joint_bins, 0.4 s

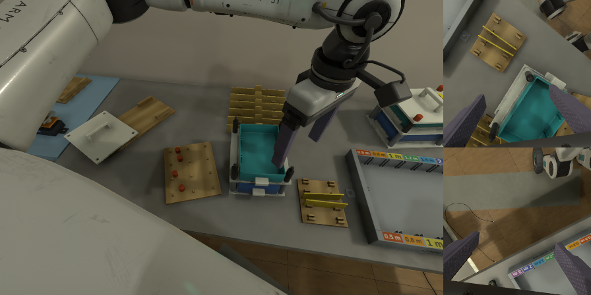R joints 139 88 -116 116 -78 109 -132, 330 -425 219, 0 0 -100, 30 95 0, 128. L joints 105 15 -100 89 -75 84 -43, 454 25 151, 0 0 -100, -91 42 1, 108. Torso joints 333. Base. Head 29 52. Camera 136 36 495, 54 30 -78, 48 -88 0

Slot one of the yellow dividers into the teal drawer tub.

128 128 128 128 128 128 128 255 126 88 122 96 134 120 248 196 128 128 128 128 128 128
